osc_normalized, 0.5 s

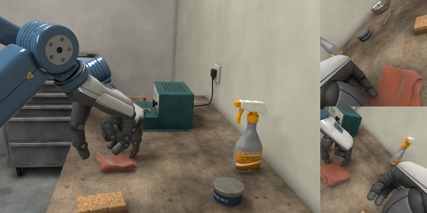R 650 -197 160, -10 11 -99, 81 59 -1, 50, tips 22 30 176, 34 102 178, 9 102 178, -14 57 93, -30 55 85. L 681 77 22, 2 -1 -100, -87 49 -2, 22, tips 22 -37 176, 22 -98 178, 9 -62 96, -14 -58 85, -30 -57 77. Camera 762 -856 469, 3 95 -30, 100 -2 4

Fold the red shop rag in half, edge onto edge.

[0.000, 0.000, 0.000, 0.000, 0.000, 0.000, 0.26, 0.000, 0.000, 0.000, 0.000, 0.000, 0.000, 0.000, 0.000, 0.000, 0.000, 0.000, 0.000, 0.000, 0.000, 0.000, 0.089, 0.006, -0.002, -0.010, -0.005, -0.529, 0.91, 0.001, -0.052, -0.011, 0.005, 0.055, -0.011, 0.001, -0.005, -0.042, -0.003, -0.007, -0.034, -0.006, -0.013, -0.030]
